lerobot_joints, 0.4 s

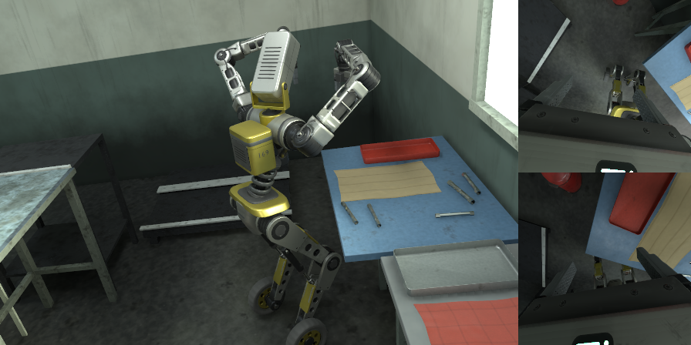R joints 130 14 -99 82 -52 97 -113, 403 -20 262, 0 0 -100, 0 -100 0, 110. L joints -2 132 33 105 -41 102 -146, 314 294 309, 0 0 -100, 0 -100 0, 110. Torso joints 335. Base. Camera -753 -1455 897, 38 80 -46, 86 -49 -15
{"right_j1.pos": 129.9, "right_j2.pos": 14.2, "right_j3.pos": -99.2, "right_j4.pos": 82.2, "right_j5.pos": -52.0, "right_j6.pos": 96.7, "right_j7.pos": -112.9, "right_grip.pos": 100, "left_j1.pos": -2.0, "left_j2.pos": 131.7, "left_j3.pos": 33.5, "left_j4.pos": 104.5, "left_j5.pos": -40.9, "left_j6.pos": 101.8, "left_j7.pos": -146.3, "left_grip.pos": 100, "t1.pos": 335.2, "forward.pos": 0.0, "left.pos": 0.0, "turn_left.pos": 0.0}

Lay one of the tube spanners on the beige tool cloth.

{"right_j1.pos": 130.0, "right_j2.pos": 14.1, "right_j3.pos": -99.1, "right_j4.pos": 82.2, "right_j5.pos": -51.9, "right_j6.pos": 96.7, "right_j7.pos": -112.8, "right_grip.pos": 100, "left_j1.pos": -1.7, "left_j2.pos": 131.5, "left_j3.pos": 33.4, "left_j4.pos": 104.7, "left_j5.pos": -41.0, "left_j6.pos": 101.8, "left_j7.pos": -146.2, "left_grip.pos": 100, "t1.pos": 335.2, "forward.pos": 37.0, "left.pos": -4.3, "turn_left.pos": -13.5}
